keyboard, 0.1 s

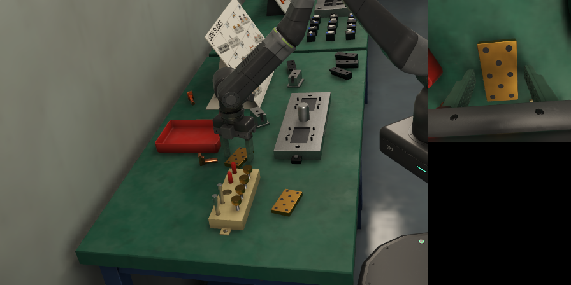R -54 811 1296, 0 100 0, 85 0 -53, 67. Base. Camera 830, -8 51 86, 99 15 0

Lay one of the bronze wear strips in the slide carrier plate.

> x40
